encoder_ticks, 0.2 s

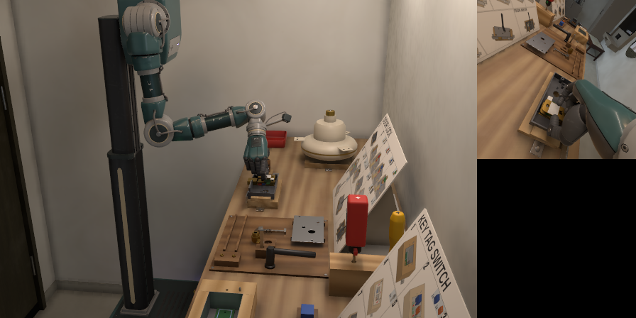R joints 2 3 -15 100 -37 -102 101, 445 -204 40, 15 -3 -99, -1 -100 2, 11, tips 18 29 106, 17 65 108, 6 44 65, -10 42 57, -22 41 52. Torso joints 890. Base. Camera 611 -1783 693, -15 93 -35, 99 15 -2
2075,2081,1877,3183,1631,891,3194,11,18,29,106,17,65,108,6,44,65,-10,42,57,-22,41,52,890,0,0,2048

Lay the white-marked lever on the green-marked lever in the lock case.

2073,2081,1877,3180,1630,895,3197,7,18,31,105,18,61,107,6,44,65,-10,42,57,-22,41,52,890,0,0,2048
